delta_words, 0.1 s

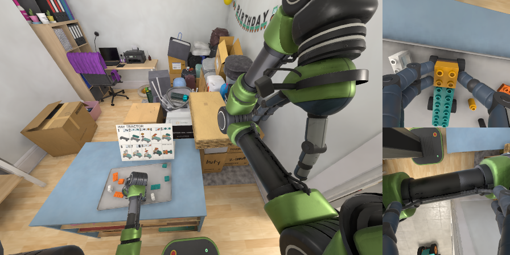R 179 202 175, 0 100 0, -8 0 100, 126, tips 0 -75 146, 12 74 147, -12 74 147. L -325 861 265, 5 100 1, -98 5 -17, 31, tips 0 24 144, 12 -24 146, -12 -25 146. Base. Camera 1703, 0 70 72, 100 0 0

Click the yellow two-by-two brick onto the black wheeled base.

R near 1 tipaway 0 L up 7 open 2t500501500i500499500m500499500 B500500500
